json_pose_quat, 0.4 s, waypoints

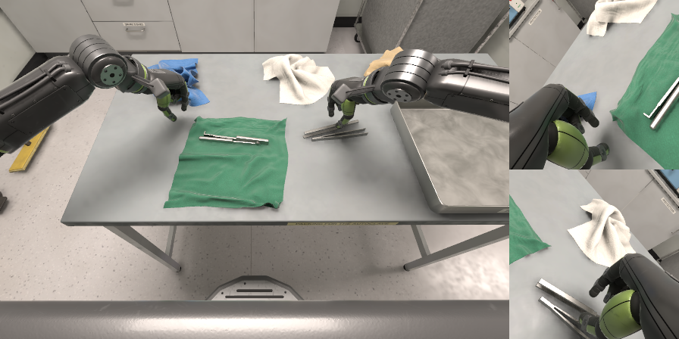R 523 -202 875, 0 0 -100, 96 29 0, 13, tips 15 27 124, 15 66 125, 7 44 74, -10 40 66, -22 39 59. L 541 190 880, 0 0 -100, -87 50 0, 13, tips 15 -27 124, 15 -67 126, 6 -43 74, -10 -41 66, -22 -39 60. Base. Head 0 58. Camera 92 0 1327, 53 0 -85, 0 -100 0
{"right": {"position": [0.523, -0.202, 0.875], "rotation": [0.001, 0.594, 0.804, 0.002], "gripper": 0.013, "thumb": [0.015, 0.027, 0.124], "index": [0.015, 0.066, 0.125], "middle": [0.007, 0.044, 0.074], "ring": [-0.010, 0.040, 0.066], "little": [-0.022, 0.039, 0.059]}, "left": {"position": [0.541, 0.190, 0.880], "rotation": [0.001, -0.501, 0.865, -0.001], "gripper": 0.013, "thumb": [0.015, -0.027, 0.124], "index": [0.015, -0.067, 0.126], "middle": [0.006, -0.043, 0.074], "ring": [-0.010, -0.041, 0.066], "little": [-0.022, -0.039, 0.060]}, "base": [0.000, 0.000, 0.000], "head": [-0.002, 1.013]}

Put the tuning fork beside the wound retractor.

{"right": {"position": [0.528, -0.201, 0.844], "rotation": [0.003, 0.594, 0.804, 0.004], "gripper": 0.012, "middle": [0.007, 0.043, 0.074], "little": [-0.021, 0.039, 0.059]}, "left": {"index": [0.015, -0.066, 0.126], "middle": [0.006, -0.044, 0.074], "little": [-0.021, -0.039, 0.060]}}
